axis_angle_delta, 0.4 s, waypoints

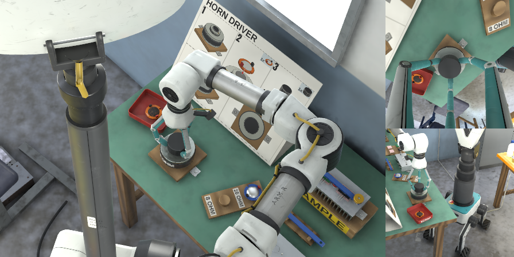R 530 -48 74, 0 0 -100, -91 42 0, 52, tips 0 -32 198, 28 16 199, -27 18 199. Camera -304 -195 1630, 50 6 -87, 19 -98 3

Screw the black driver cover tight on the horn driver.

position: 0.1 0.0 0.1; rotation: 0.00 0.00 -1.00 60.3; gripper: 3.7; thumb: 0.0 2.3 -0.6; index: -3.1 -1.8 -1.1; middle: 3.0 -2.1 -1.1
